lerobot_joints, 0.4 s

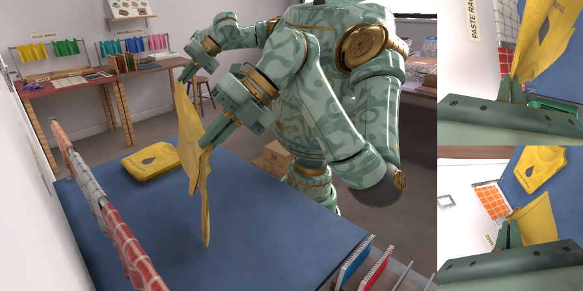R joints 87 26 -71 129 165 147 119, 469 -86 1146, 72 -4 -69, -69 4 -72, 3. L joints 35 42 3 130 93 -132 162, 487 343 1141, 72 -4 -70, -70 3 -72, 5. Torso joints 364. Base. Camera 569 755 1376, -21 -84 -50, -96 27 -4
{"right_j1.pos": 86.9, "right_j2.pos": 25.9, "right_j3.pos": -71.5, "right_j4.pos": 128.6, "right_j5.pos": 165.0, "right_j6.pos": 146.9, "right_j7.pos": 118.9, "right_grip.pos": 3, "left_j1.pos": 34.7, "left_j2.pos": 42.4, "left_j3.pos": 3.0, "left_j4.pos": 130.5, "left_j5.pos": 93.4, "left_j6.pos": -131.5, "left_j7.pos": 161.7, "left_grip.pos": 4, "t1.pos": 363.8, "forward.pos": 0.0, "left.pos": 0.0, "turn_left.pos": 0.0}

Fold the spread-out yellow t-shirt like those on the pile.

{"right_j1.pos": 86.9, "right_j2.pos": 25.9, "right_j3.pos": -71.5, "right_j4.pos": 128.5, "right_j5.pos": 165.0, "right_j6.pos": 146.8, "right_j7.pos": 118.8, "right_grip.pos": 0, "left_j1.pos": 34.7, "left_j2.pos": 42.3, "left_j3.pos": 3.0, "left_j4.pos": 130.3, "left_j5.pos": 93.3, "left_j6.pos": -131.5, "left_j7.pos": 161.6, "left_grip.pos": 6, "t1.pos": 363.8, "forward.pos": 14.4, "left.pos": -28.2, "turn_left.pos": 12.9}
